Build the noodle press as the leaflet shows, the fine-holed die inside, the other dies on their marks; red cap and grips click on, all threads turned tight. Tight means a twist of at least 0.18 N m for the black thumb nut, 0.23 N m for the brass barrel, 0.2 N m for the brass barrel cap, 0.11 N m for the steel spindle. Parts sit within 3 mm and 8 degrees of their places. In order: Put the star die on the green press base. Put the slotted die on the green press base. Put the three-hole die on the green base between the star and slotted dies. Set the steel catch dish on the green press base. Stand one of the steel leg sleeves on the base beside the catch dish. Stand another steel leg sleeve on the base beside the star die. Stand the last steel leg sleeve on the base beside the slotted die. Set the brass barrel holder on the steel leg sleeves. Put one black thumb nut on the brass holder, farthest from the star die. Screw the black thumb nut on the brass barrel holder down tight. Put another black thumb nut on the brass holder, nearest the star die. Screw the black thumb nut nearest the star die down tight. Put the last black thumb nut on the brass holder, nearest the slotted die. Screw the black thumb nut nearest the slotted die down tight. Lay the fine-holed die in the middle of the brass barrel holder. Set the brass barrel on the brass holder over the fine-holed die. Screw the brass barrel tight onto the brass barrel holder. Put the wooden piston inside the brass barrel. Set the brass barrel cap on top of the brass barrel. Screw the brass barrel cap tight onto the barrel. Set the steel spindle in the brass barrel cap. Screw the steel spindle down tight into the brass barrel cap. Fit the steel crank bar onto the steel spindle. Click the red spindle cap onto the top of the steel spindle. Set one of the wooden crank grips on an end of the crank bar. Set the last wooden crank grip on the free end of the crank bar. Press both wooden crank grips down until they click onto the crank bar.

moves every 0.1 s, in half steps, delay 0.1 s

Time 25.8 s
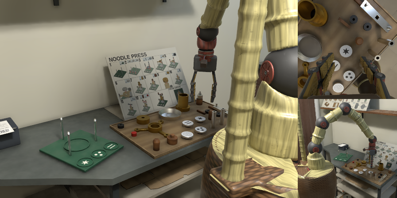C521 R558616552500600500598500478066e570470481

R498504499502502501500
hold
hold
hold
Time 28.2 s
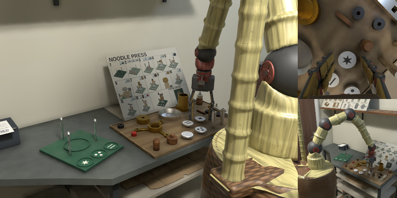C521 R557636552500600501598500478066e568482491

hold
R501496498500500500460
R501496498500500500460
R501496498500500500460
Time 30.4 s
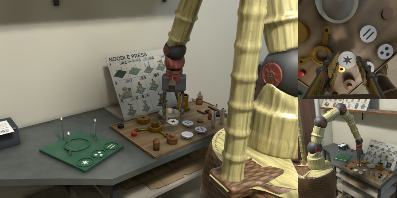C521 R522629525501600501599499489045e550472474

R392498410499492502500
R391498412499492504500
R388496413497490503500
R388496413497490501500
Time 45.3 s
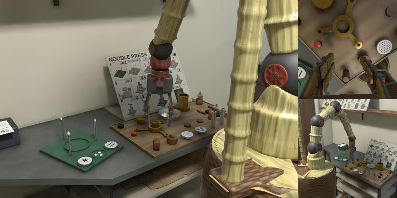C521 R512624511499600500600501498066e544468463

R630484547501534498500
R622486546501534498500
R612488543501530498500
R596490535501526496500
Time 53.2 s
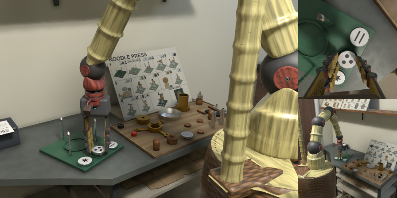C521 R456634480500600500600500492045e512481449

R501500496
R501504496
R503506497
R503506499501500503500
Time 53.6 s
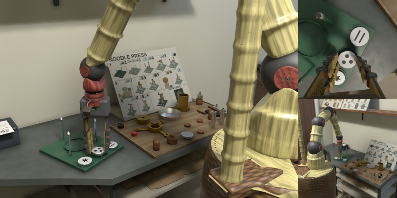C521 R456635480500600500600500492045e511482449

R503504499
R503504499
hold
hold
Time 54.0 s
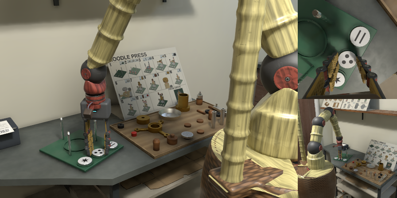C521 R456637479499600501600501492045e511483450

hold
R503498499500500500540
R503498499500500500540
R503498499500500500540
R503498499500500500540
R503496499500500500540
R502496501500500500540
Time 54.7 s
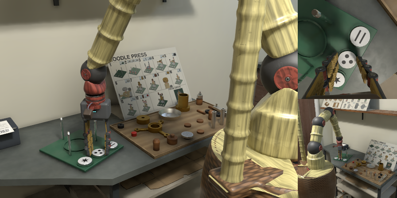C521 R456637479500600501600500492050e511483450

R503496499500500500540
R503496499500500500540
R503494499500500500540
R502496501500500500539
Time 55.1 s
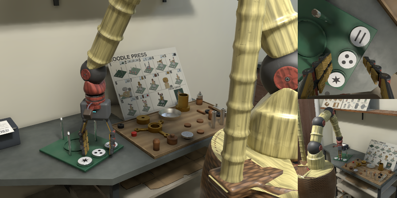C521 R456637479500600501600500492083e511483450

hold
hold
R503496499e490498505
Re490498505
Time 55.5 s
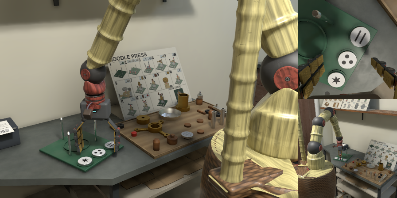C521 R456637480500600500600500492118e511483450

R508484501
R516464503
R543452515
R586456528
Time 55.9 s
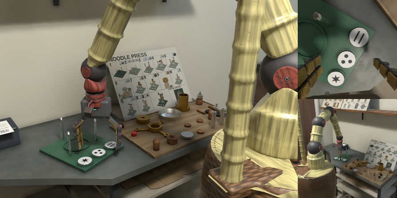C521 R456636480500600501600500492122e512480450

R615470546
R621478565
R614486582500498500500
R601488599
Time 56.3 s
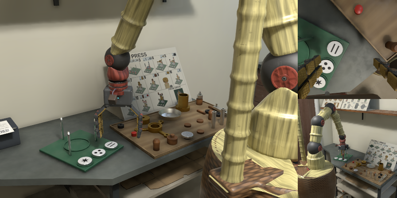C521 R474628487499600501600501492122e525472453

R591488610
R582488617
R576488622
R571488626501498498500
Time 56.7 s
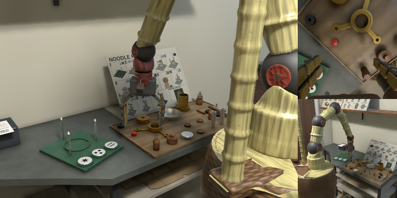C521 R496626510499600500600501493122e537471464

R568488627
R568488629
R565488624
R561490618
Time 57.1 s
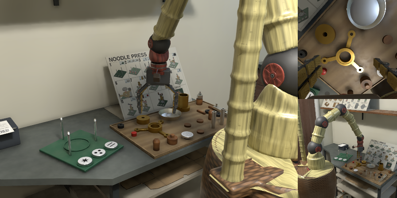C521 R510624536499600499600501494122e545475477

R555494604
R546496588503498499500
R535502565
R521508543
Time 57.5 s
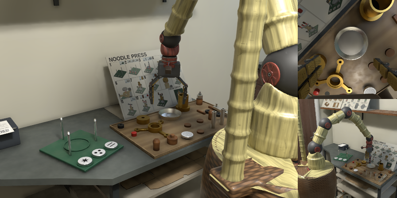C521 R522623558499600499600501494122e551481487

R512510521
hold
R502498501
hold
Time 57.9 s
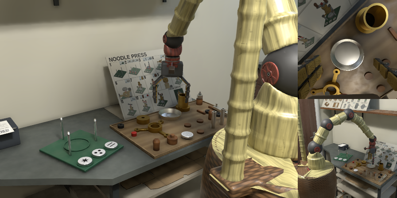C521 R525625564500600500600500495122e552484491

hold
R501522498
R501544498
R501558496
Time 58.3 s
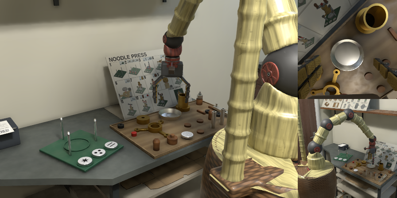C521 R524626564500600501600500495122e552485492

R501550498
R503538497
R503522499
R503508499
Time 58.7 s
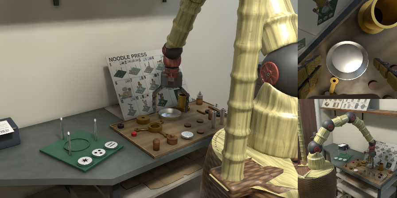C521 R524637564500600500600500495122e550492496

R501502498
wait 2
R503496499500500500460
R503496499500500500460
R503496499500500500460
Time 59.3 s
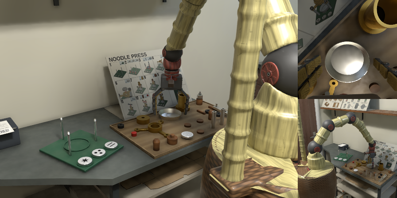C521 R524639564500600500600500495122e550493496

hold
R501496498500500500460
R501496498500500500460
R501496498500500500460
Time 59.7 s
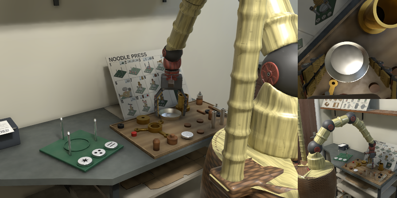C521 R524639564500600500600500495103e550493496

R503496499502500501490
R503496499502500501490
R503498499500500500490
hold
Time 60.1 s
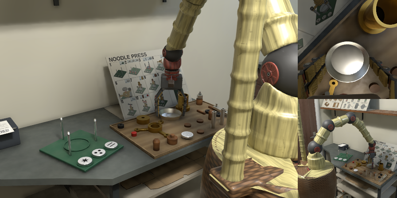C521 R524639564500600501600500495102e550493496

hold
hold
hold
R494474494
R482452485499498502500
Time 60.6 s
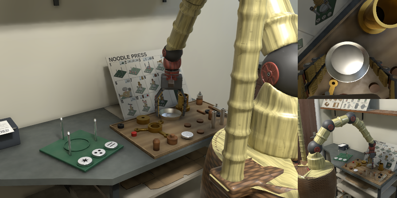C521 R525639564500600500600500495102e550493496

R453434465
R428434439500496500500
R407438426501496498500
R400446421498496499500
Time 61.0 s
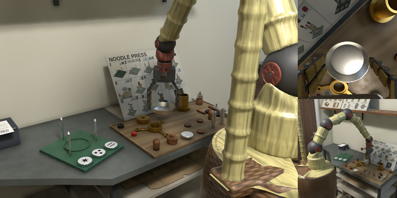C521 R513627555499600501600501497102e547485489

R398452420498496499500
R398452422497496501500
R400450423497496501500
R400452421499496502500
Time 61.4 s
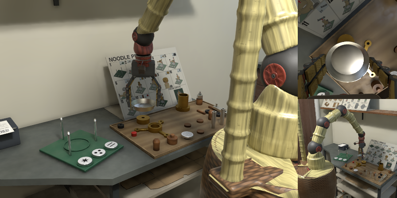C521 R492617539500600501600500499102e537477477

R398450420499496502500
R398452420499496502500
R398450422497496501500
R400452423497496501500
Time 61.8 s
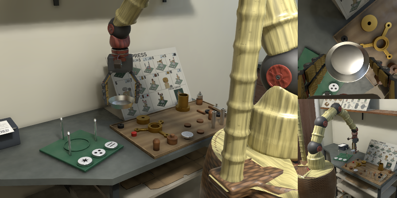C521 R470608523500600501600500502102e529473466

R398454422497496501500
R398462420499496502500
R400484423499496502500
R407514427499496502500
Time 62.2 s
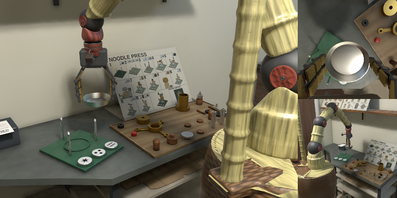C521 R449600507500600501600500505102e521472457

R425558440
R447590456499496502500
R473608474499496502500
R491604490499496502500
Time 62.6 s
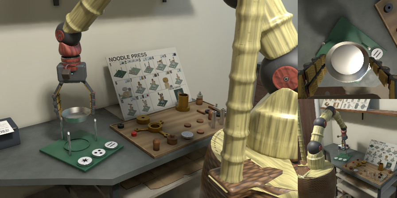C521 R434614496500600500600500508102e509481453

R501588496
R504570499501498503500
R504550499
R504534499
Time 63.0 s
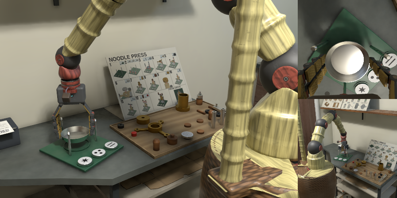C521 R433631495500600500600500510102e503491456

hold
R504500499
hold
hold
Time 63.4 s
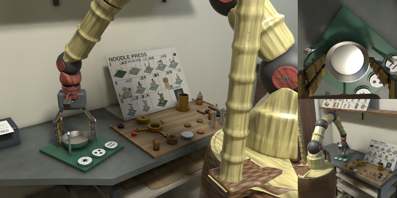C521 R433635495500600501600500510102e501494457

R503502499497500497500
R503506499496500494500
R503508499498500495500
R502504501
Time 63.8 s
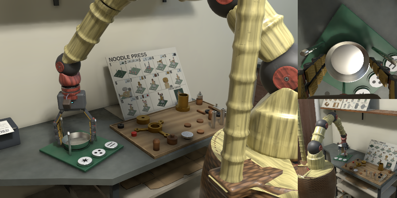C521 R433636495502600499600498510102e500496457

R503502499
R503502499
R503500499
hold
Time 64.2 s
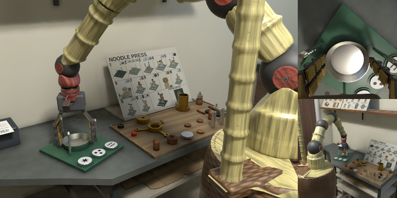C521 R433637495502600499600498510102e500497458

hold
R504500499500500500512
hold
hold
hold
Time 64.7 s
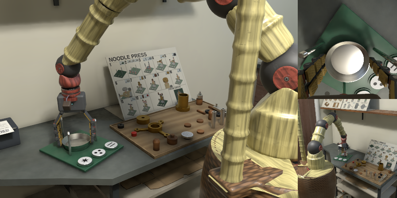C521 R433637495502600499600499510102e500497458

R503498499
hold
hold
hold
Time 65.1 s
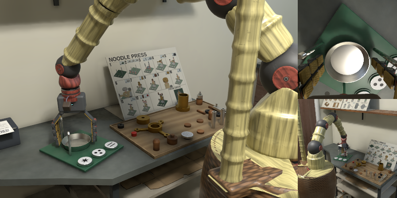C521 R433638495502600499600498510114e500497458

R503478499
R503448499
R506414500500500500500
R514394503
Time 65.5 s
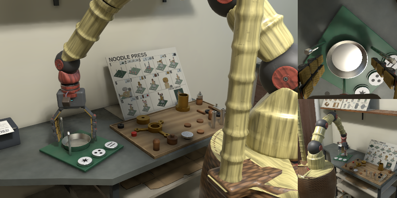C521 R433632495502600499600498510114e501495457

R540398512
R579418523
R613450535
R630476541500500500500
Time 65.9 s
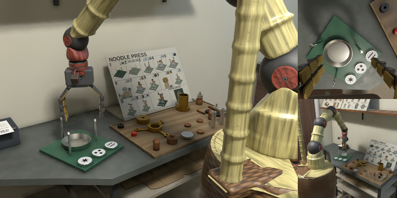C521 R444614498502600499600498510114e511481455

R638494541
R640498542500498500500
R640500542
R640502542
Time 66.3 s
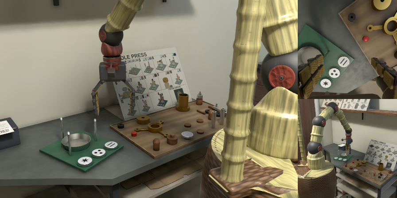C521 R472612507500600499599500511114e527471458

R638502541
R638502541
R640500542503500499500
R639500544
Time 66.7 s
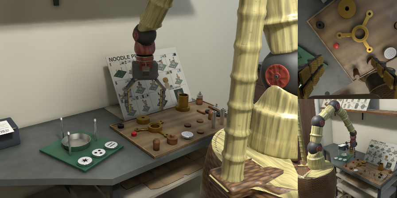C521 R500613516500600499599500511114e541466461

R640500542502498501500
R639502544
R639502544
R639504544
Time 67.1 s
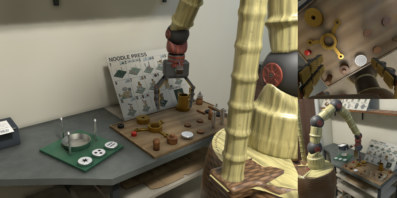C521 R528614525499600500599501512114e555464464

R636504543
R628504540
R613502535
R594504528503498499500
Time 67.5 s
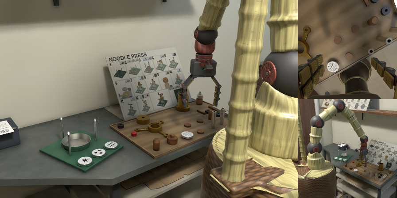C521 R555615533499600500599501512114e568464469

R569508522
R546514514501500498500
R523514508
R508506503
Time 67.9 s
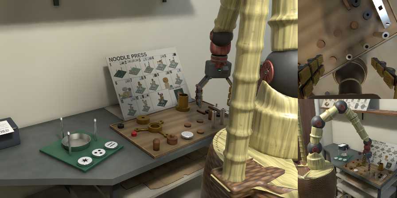C521 R568618537499600500599501512114e575466472

hold
hold
hold
hold
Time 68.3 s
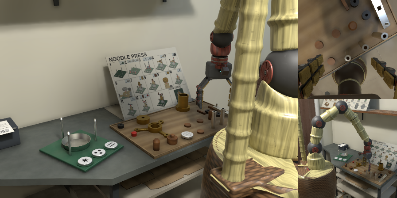C521 R568618537499600500599500512114e575466473

hold
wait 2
R501520498500500500460
R501544498500500500460
R501556498500500500460
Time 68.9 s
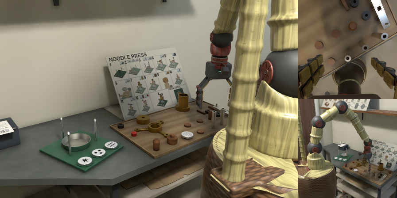C521 R568619537500600501599500512114e575467474

R502548501
R501536498
R501522496502500501460
R499510496500500500460
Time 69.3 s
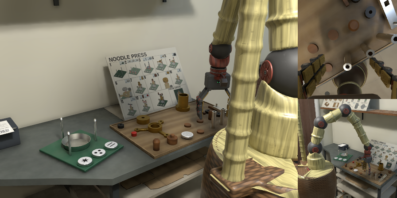C521 R568630538500600500599500512104e574473481

R501500496500500500460
R501498498500500500460
R501496498502500501462
Re495500515
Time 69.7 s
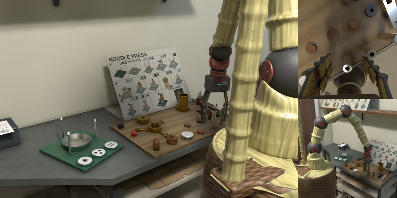C521 R568632537500600500599500512068e574474482

hold
hold
hold
hold
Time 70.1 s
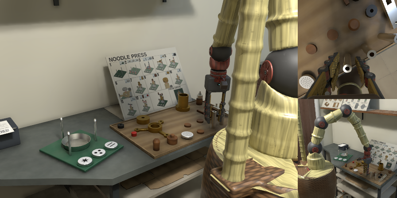C521 R568632538499600501599501512040e574474482

hold
R501498498500500500460
hold
hold
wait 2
